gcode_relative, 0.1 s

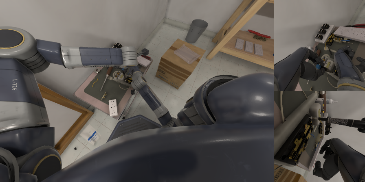R 513 -174 523, 47 -66 -59, 82 58 0, 13, tips 18 27 106, 18 67 108, 7 44 74, -10 40 66, -21 39 59. L 473 -56 618, 1 3 -100, -97 -23 -1, 5, tips 16 -37 124, 24 -56 125, 6 -58 125, -10 -43 56, -22 -42 51. Camera 91 -19 1083, 42 -14 -90, -31 -95 0

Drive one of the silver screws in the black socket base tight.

T1 G91 G1 X0.0 Y0.0 Z0.0 A0.0 B0.0 C0.0 S13.3
T2 G91 G1 X-0.9 Y0.1 Z-0.3 A-0.1 B0.2 C-11.8 S0.0
